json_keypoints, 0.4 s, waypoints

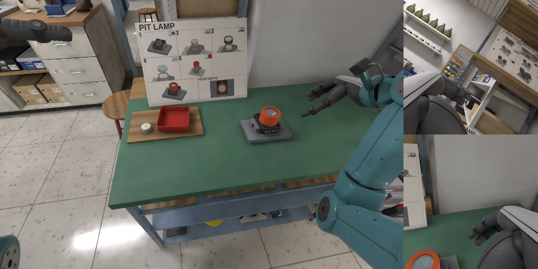R 498 -410 158, 42 41 -81, 70 -71 0, 75, tips 15 2 124, 21 92 125, 4 92 125. L 514 103 402, 44 -90 -7, -86 -40 -31, 96, tips 15 12 123, 21 -106 124, 4 -106 125. Base. Camera 201 -21 454, 65 -18 -73, -27 -96 0
{"right": {"points": [447.5, -459.1, 255.6, 464.4, -376.0, 158.3, 531.3, -444.1, 158.5], "thumb": [15.1, 1.6, 124.1], "index": [21.1, 91.9, 125.2], "middle": [4.1, 92.1, 125.3]}, "left": {"points": [461.3, 210.6, 409.5, 463.5, 79.9, 383.5, 563.6, 125.8, 419.7], "thumb": [15.1, 11.9, 123.1], "index": [21.2, -105.6, 124.3], "middle": [4.1, -106.1, 125.3]}, "base": [0.0, 0.0, 0.000]}

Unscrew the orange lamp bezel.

{"right": {"points": [472.5, -404.3, 260.8, 506.8, -341.1, 153.6, 539.0, -431.1, 153.4], "thumb": [15.2, 1.7, 123.9], "index": [21.1, 92.4, 125.1], "middle": [4.1, 92.5, 125.3]}, "base": [0.0, 0.1, 0.000]}
